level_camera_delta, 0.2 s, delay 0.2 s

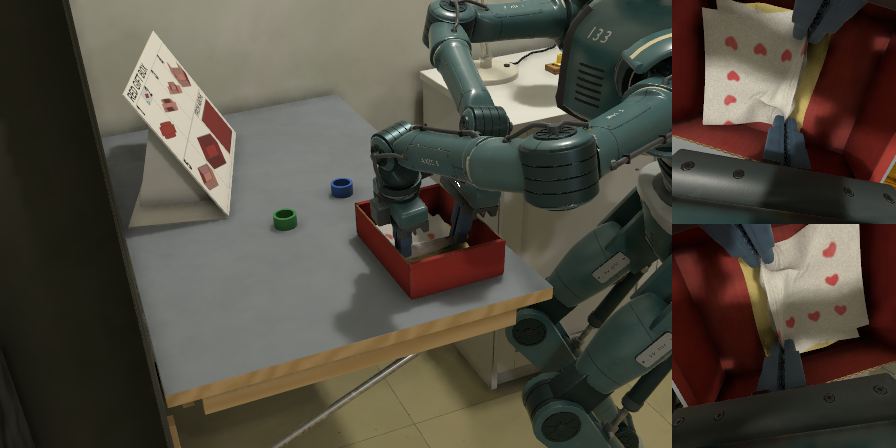R 162 670 1140, -16 98 13, -34 -18 92, 4. L 66 670 1104, 4 98 21, 35 18 -92, 3. Base. Camera 1488, -3 49 87, 100 7 0

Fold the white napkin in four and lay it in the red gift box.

R503505494501500501501 L501506495501500501501 B500500500
